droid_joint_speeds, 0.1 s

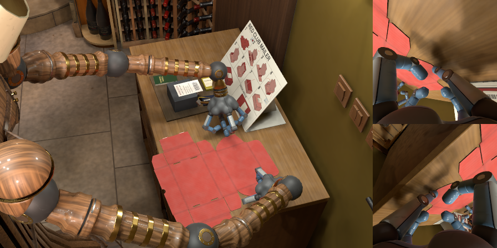R joints 32 65 -90 52 97 -65 -76, 831 -173 819, 1 47 -88, 2 88 47, 17, tips 0 -2 180, 34 0 132, 0 35 132, -34 0 132. L joints 28 59 -75 49 84 -72 -78, 837 154 819, 0 -46 -89, 1 89 -46, 17, tips 0 3 180, 34 0 132, 0 -34 132, -34 0 132. Torso joints 411. Base. Camera 224 -901 2329, 24 59 -77, 93 -38 0

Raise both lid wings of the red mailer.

[-0.01, 0.02, 0.01, 0.00, 0.00, -0.02, 0.01, 0.92, 0.000, 0.000, 0.000, 0.000, 0.000, 0.000, 0.000, 0.000, 0.000, 0.000, 0.000, 0.000, 0.01, 0.00, 0.00, 0.02, 0.00, -0.01, 0.01, 0.92, 0.000, 0.000, 0.000, 0.000, 0.000, 0.000, 0.000, 0.000, 0.000, 0.000, 0.000, 0.000, -0.001, 0.000, 0.000, 0.00]
